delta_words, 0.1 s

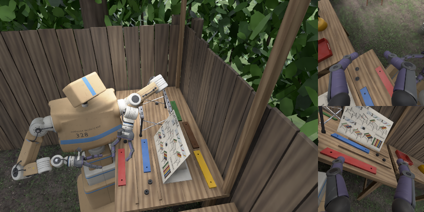R -352 995 762, 96 22 18, 25 -39 -89, 126, tips 0 -74 146, 0 74 147. L -194 829 666, -21 71 -67, -95 2 32, 63, tips 0 40 146, 0 -40 146. Base. Camera 1151, 1 60 80, 100 -1 0

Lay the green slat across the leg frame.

R left 1 tipaway 0 L right 17 up 5 away 21 tipaway 1 ccw 9 tipleft 3 open 1t500500500i500500500 B500500500
